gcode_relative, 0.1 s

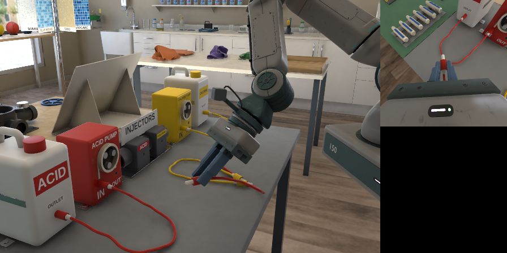R 547 97 142, 67 18 -72, 24 -97 -1, 15. Base. Camera 662 727 472, -14 -93 -33, -99 14 0

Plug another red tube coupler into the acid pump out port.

G91 G1 X19.2 Y-6.3 Z-3.6 A0.0 B0.0 C-5.0 S0.0
M100 (base) 0.0 0.0 0.1
